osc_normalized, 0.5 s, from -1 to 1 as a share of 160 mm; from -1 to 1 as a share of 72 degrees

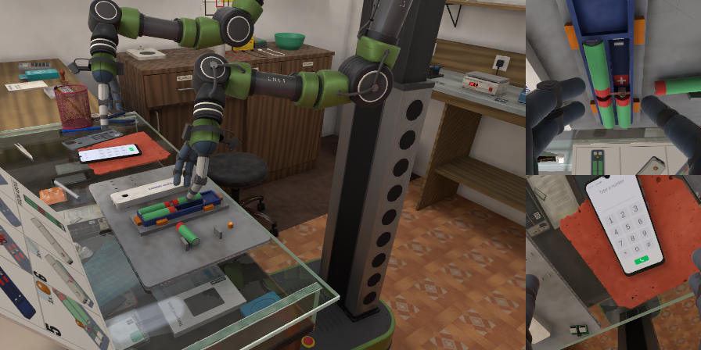R 672 -163 133, 3 1 -100, -29 -96 -2, 126, tips 0 -75 146, 12 74 147, -12 74 147. L 572 177 74, 35 0 -94, 4 100 1, 47, tips 0 33 145, 12 -32 147, -12 -32 147. Base. Camera 762 871 488, -41 -78 -47, -89 45 5

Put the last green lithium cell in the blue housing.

[0.000, 0.002, 0.000, 0.000, 0.000, 0.000, -1.00, 0.000, 0.000, 0.000, 0.000, 0.000, 0.000, 0.000, 0.000, 0.000, 0.045, 0.272, -0.030, 0.333, -0.055, -0.571, 0.20, 0.000, 0.000, 0.000, 0.000, 0.000, 0.000, 0.000, 0.000, 0.000, 0.000, 0.000, 0.000]
